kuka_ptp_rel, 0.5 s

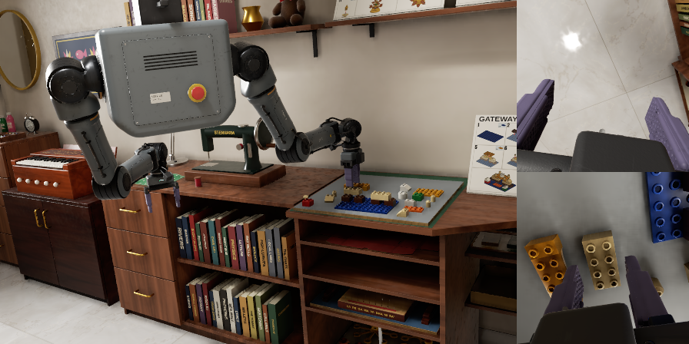R joints 11 23 50 70 51 -98 42, 263 -705 820, 0 0 -100, -55 83 0, 44. L joints 15 -9 -28 79 -7 -97 36, 463 -11 809, 0 0 -100, 0 -100 0, 94. Torso joints 477. Base. Camera -1371 257 1367, 91 -33 -25, -36 -93 -9

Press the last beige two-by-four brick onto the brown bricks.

R: PTP_REL {A1 2.82, A2 -1.55, A3 3.32, A4 -4.20, A5 -1.86, A6 5.85, A7 -1.09}
